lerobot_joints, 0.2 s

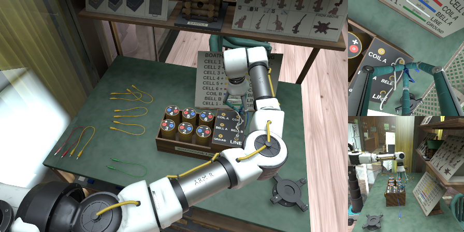R joints 91 61 -88 67 -106 89 -83, 617 -528 204, 9 -25 -96, -2 -97 25, 8, tips 0 -11 198, 9 0 200, -9 5 200. Torso joints 454. Base. Camera -65 -389 992, 60 14 -78, 19 -98 -3
{"j1.pos": 91.2, "j2.pos": 60.8, "j3.pos": -87.9, "j4.pos": 67.4, "j5.pos": -105.9, "j6.pos": 89.0, "j7.pos": -83.5, "grip.pos": 4, "thumb_x.pos": 0.0, "thumb_y.pos": -11.4, "thumb_z.pos": 197.6, "index_x.pos": 9.1, "index_y.pos": 0.3, "index_z.pos": 199.5, "middle_x.pos": -9.3, "middle_y.pos": 4.6, "middle_z.pos": 199.9, "t1.pos": 454.2, "forward.pos": 0.0, "left.pos": 0.0, "turn_left.pos": 0.0}

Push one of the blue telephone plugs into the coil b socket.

{"j1.pos": 90.9, "j2.pos": 59.7, "j3.pos": -88.4, "j4.pos": 66.9, "j5.pos": -107.0, "j6.pos": 89.1, "j7.pos": -82.8, "grip.pos": 0, "thumb_x.pos": 0.0, "thumb_y.pos": -6.9, "thumb_z.pos": 196.6, "index_x.pos": -4.9, "index_y.pos": -2.7, "index_z.pos": 194.5, "middle_x.pos": 4.7, "middle_y.pos": -2.4, "middle_z.pos": 194.9, "t1.pos": 454.2, "forward.pos": -0.1, "left.pos": -0.1, "turn_left.pos": 0.0}
